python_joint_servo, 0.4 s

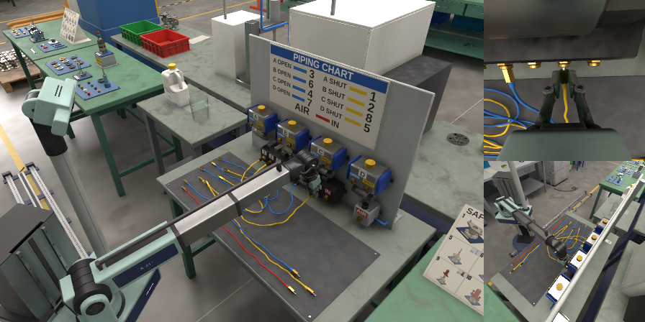R joints -49 98 210 212 3 -82 -9, 656 714 65, 14 25 -96, 85 -53 -1, 14. Torso joints 519. Base. Camera 750 -449 1125, -27 75 -61, 95 31 -4
arm.servo_j([-0.854, 1.714, 0.210, 0.212, 0.055, -1.428, -0.160])
arm.gripper.move(0.014)
torso.move(0.519)
base.move(0.000, 0.000, 0.000)

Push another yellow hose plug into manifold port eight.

arm.servo_j([-0.855, 1.712, 0.214, 0.216, 0.058, -1.402, -0.162])
arm.gripper.move(0.000)
